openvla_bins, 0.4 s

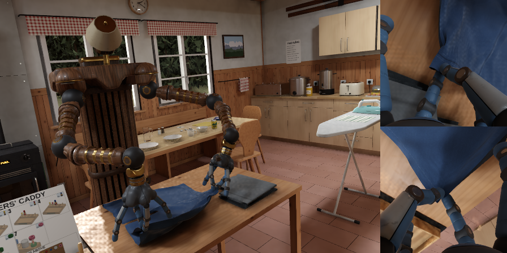R -183 391 1083, 10 97 20, 56 12 -82, 0, tips 0 -11 178, 115 0 177, 0 8 180, -116 0 177. L 124 312 1400, -32 94 -11, -86 -33 -38, 0, tips 0 3 179, 116 0 177, -4 -12 184, -115 0 177. Base. Camera 1481, -10 -98 -20

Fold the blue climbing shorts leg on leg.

121 111 132 128 128 128 0 128 128 128 128 128 128 128 128 128 128 128 128 125 119 131 122 145 128 0 128 128 128 128 128 128 128 128 128 128 128 128 128 128 128
